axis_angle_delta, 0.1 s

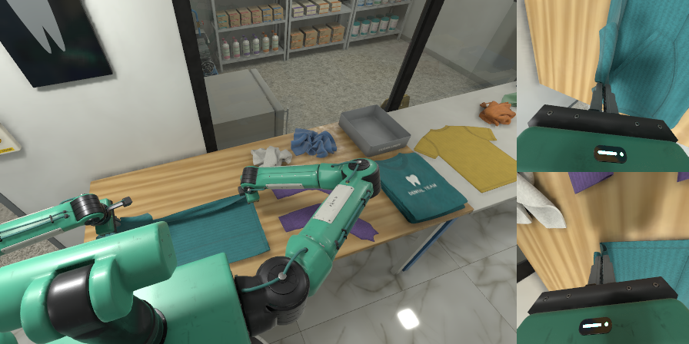R 585 -320 64, 35 -1 -94, -94 0 -35, 3. L 566 183 154, 38 -1 -93, -93 1 -38, 4. Base. Camera -97 -156 990, 64 -20 -74, -32 -95 -2

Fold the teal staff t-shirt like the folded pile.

right position: -0.8 0.1 0.0; rotation: 0.01 -1.00 0.00 1.9; gripper: 0.1
left position: -2.3 0.0 -0.5; rotation: 0.01 -1.00 0.00 1.9; gripper: 0.6
base: 0.0 0.0 0.0
